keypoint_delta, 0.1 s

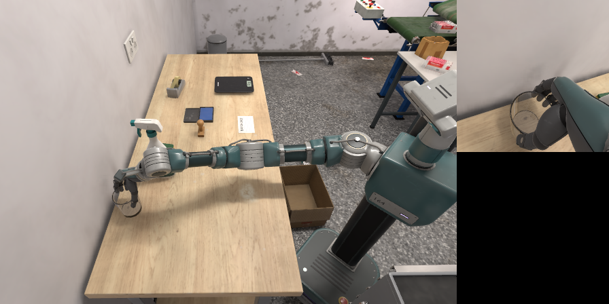R -344 720 495, -27 91 -30, -74 0 67, 74, tips 15 3 124, 21 92 125, 4 92 125, -13 85 122, -28 88 109. Camera 799, 0 72 70, 100 0 0

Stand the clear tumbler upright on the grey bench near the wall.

R500498500504499497497499503t500499500i500502500m500503500r500502500l500502499
